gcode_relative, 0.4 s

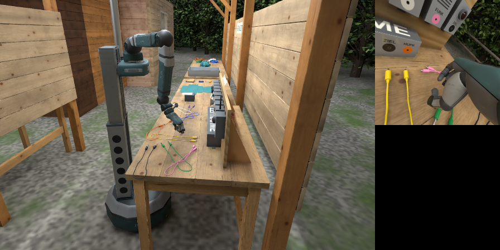R 332 -340 918, 16 0 -99, 43 -90 7, 13, tips 17 27 107, 17 67 107, 6 44 74. Base. Camera 199 -1582 1509, 13 91 -39, 99 -14 1

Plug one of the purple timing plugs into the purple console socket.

G91 G1 X28.1 Y108.1 Z-5.8 A0.2 B-4.3 C9.8 S13.2
